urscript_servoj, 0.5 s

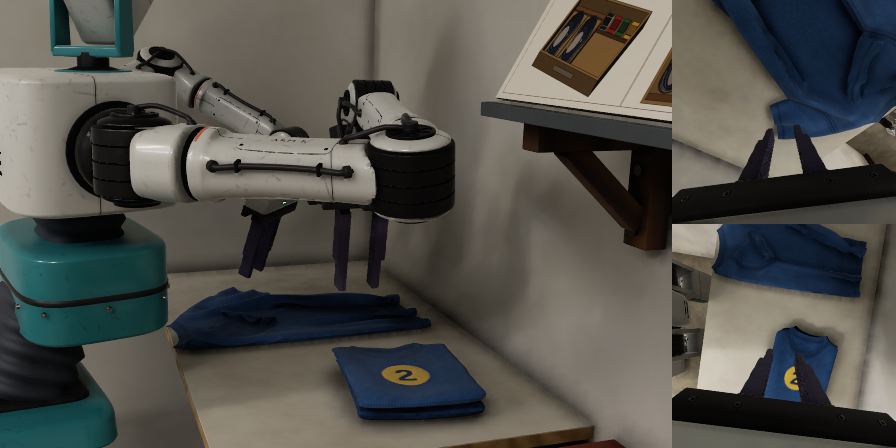R joints 90 52 -80 121 -84 89 -8, 392 -161 158, 4 17 -99, 98 -22 0, 38. L joints 108 37 -124 100 99 -85 1, 428 275 66, -15 30 -94, -83 -56 -4, 36. Torso joints 338. Base. Camera -223 -1137 489, 50 84 -21, 86 -51 2
servoj([1.5673, 0.9084, -1.3904, 2.1049, -1.4600, 1.5533, -0.1443]) # right
rq_move(179) # right
servoj([1.8792, 0.6500, -2.1587, 1.7444, 1.7230, -1.4870, 0.0219]) # left
rq_move(183) # left
set_torso([0.338])
set_base([0.000, 0.000, 0.0000])

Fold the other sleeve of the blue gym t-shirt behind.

servoj([1.8671, 0.6939, -2.1818, 1.7763, 1.7097, -1.5075, -0.0452]) # left
